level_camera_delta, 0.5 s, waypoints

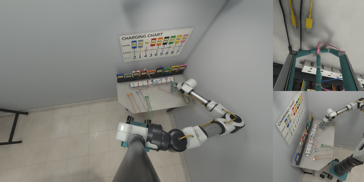R 403 1063 449, -18 94 29, -98 -17 -7, 19, tips 0 -16 200, 14 8 200, -14 8 199. Base. Camera 1079, -1 93 36, 100 1 0

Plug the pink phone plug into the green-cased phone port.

R504504496500507500497t500501500i499499500m501499500 B500500500
